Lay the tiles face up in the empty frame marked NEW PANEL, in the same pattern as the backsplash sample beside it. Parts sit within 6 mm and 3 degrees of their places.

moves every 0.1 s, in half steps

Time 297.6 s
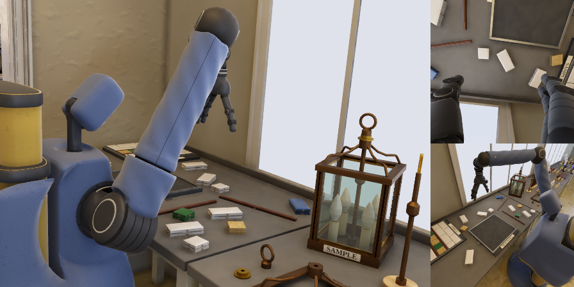C513 R507575689500600501433499574152t500408677i515590678m485590678e500490573

R497498501
hold
hold
R496498499
hold
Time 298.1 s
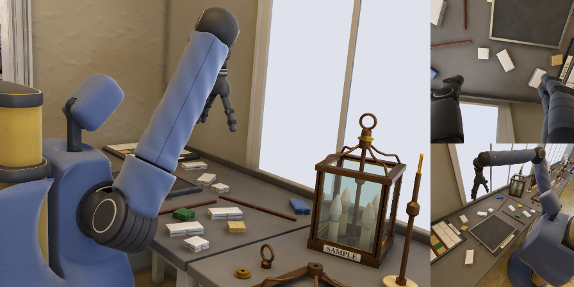C513 R507575689500600500433499574152t500408677i515590678m485590678e500490573

hold
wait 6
Re507498505
hold
R497500501e513492505
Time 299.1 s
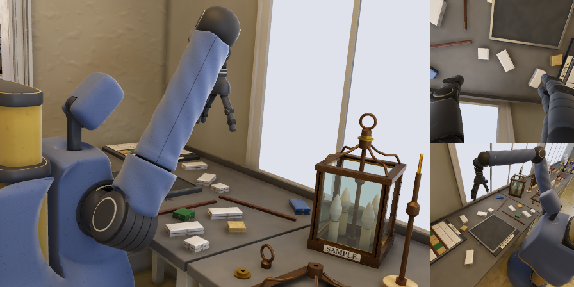C513 R507575689500600501433499574152t500408677i515590678m485590678e501490573

Re517490505
Re520488504
Re520490504
Re522488504
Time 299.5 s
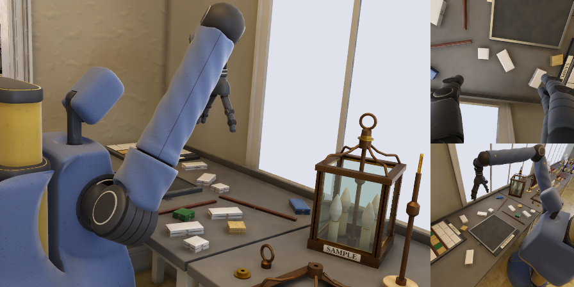C513 R507575689500600500433499575152t500408677i515590678m485590678e505487573

Re524486505
Re526484506
Re526482506
R498498499e526480506
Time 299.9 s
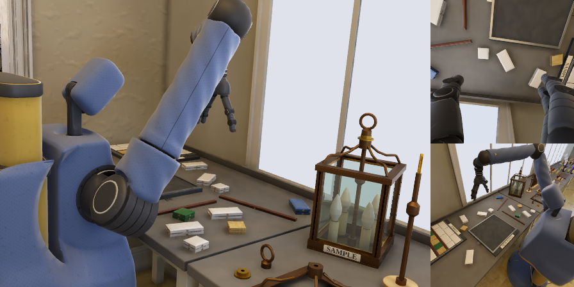C513 R507575689500600501433499575152t500408677i515590678m485590678e509483574

Re527480508
Re529480509
Re529478509
Re529478509
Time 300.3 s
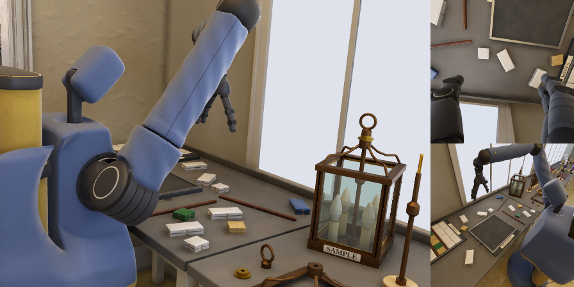C513 R507575689500600500433499574152t500408677i515590678m485590678e515478575

Re526478510
Re524478509
Re525480512
Re525480512
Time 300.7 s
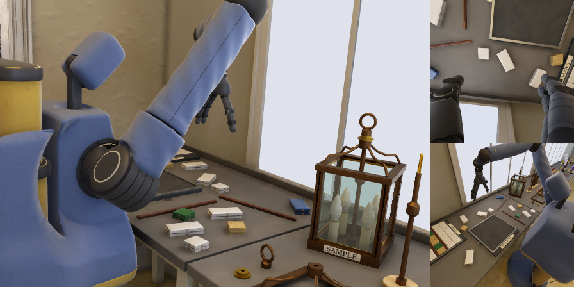C513 R507575689500600500433499575152t500408677i515590678m485590678e520472576

Re523480511
Re522480511
Re521480512
R498498499e521480512
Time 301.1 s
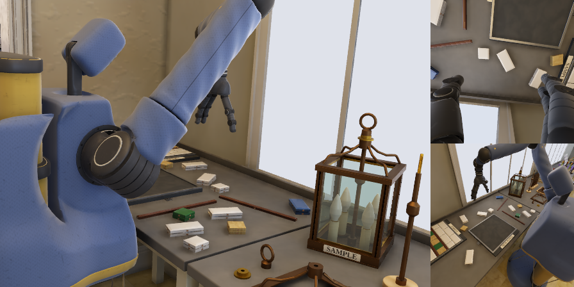C513 R507575689500600500433499575152t500408677i515590678m485590678e524467578

R498498499e521480512
Re520480514
Re520480514
Re519480516
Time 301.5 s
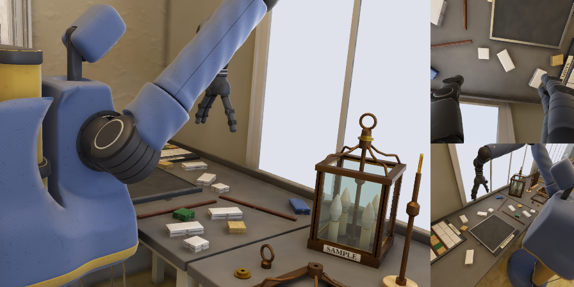C513 R507575689499600500433499575152t500408677i515590678m485590678e528462581

Re518480515
Re516480515
Re516482515
Re516482515
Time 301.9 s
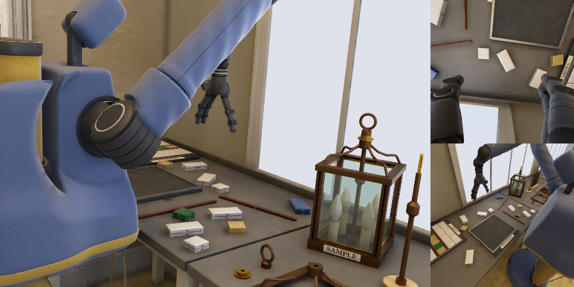C513 R507576689499600500433499575152t500408677i515590678m485590678e531457583

Re516482515
Re516484515
Re514486514
R497496501e510488513
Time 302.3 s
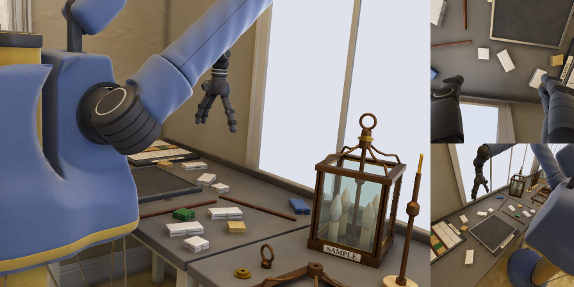C513 R507576689499600501433499575152t500408677i515590678m485590678e534452586

Re509492510
R498496499e507494509
Re507494509
hold
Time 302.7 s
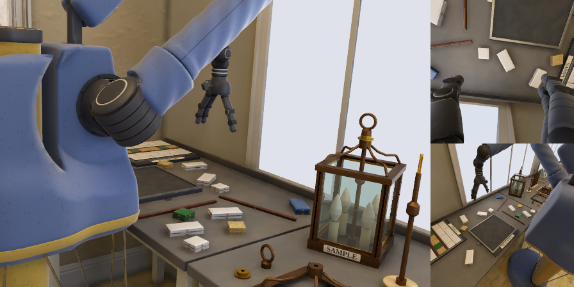C513 R507575689499600501433499575152t500408677i515590678m485590678e535450587

Re506498507
R496496499
hold
hold
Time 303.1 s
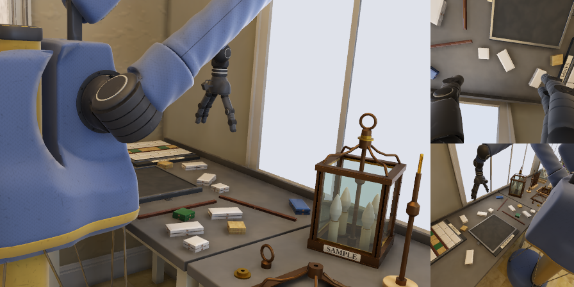C513 R507575689499600501434499575152t500408677i515590678m485590678e536449587

hold
hold
Re502500507
R497498501
Re503500508
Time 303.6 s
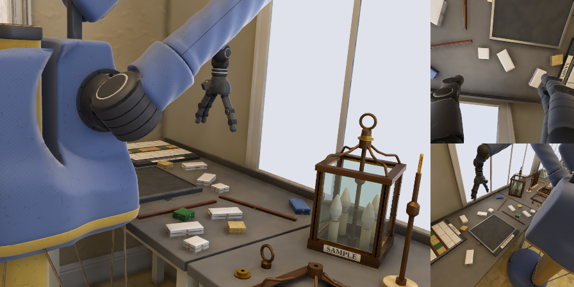C513 R507575689499600501433499575152t500408677i515590678m485590678e536448588

hold
R496498499e505498509
Re507494509
Re508492512
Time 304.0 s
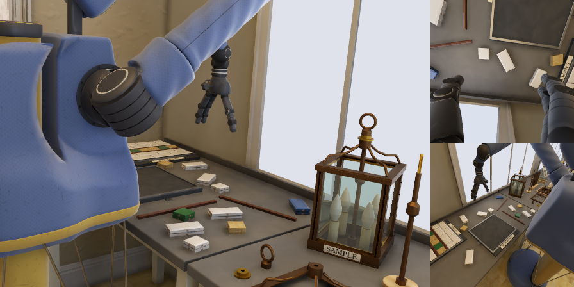C513 R507575689499600501433499575152t500408677i515590678m485590678e537447589

Re508496512
R497498501e508494512
Re508492514
Re509490514
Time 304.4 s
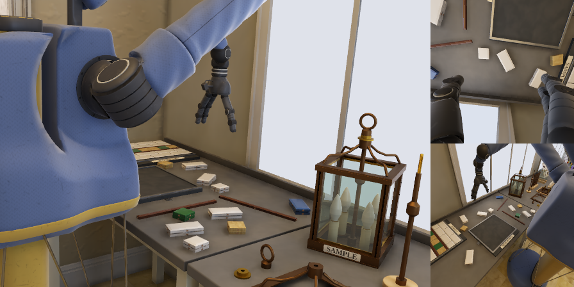C513 R507575689499600501433499575152t500408677i515590678m485590678e538445591

Re511490515
Re511488517
Re509488516
Re509488516
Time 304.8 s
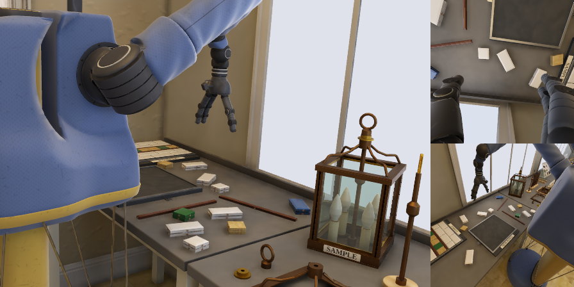C513 R507575689499600500434499575152t500408677i515590678m485590678e540441593

Re511488517
Re511486517
Re510488519
Re510488519
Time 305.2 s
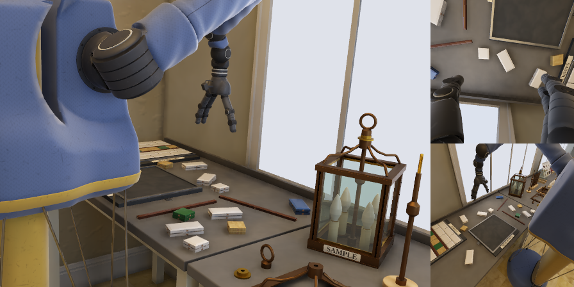C513 R507575689499600500434499575152t500408677i515590678m485590678e542437597

Re510488519
Re510488519
Re508488518
R498498499e508488518
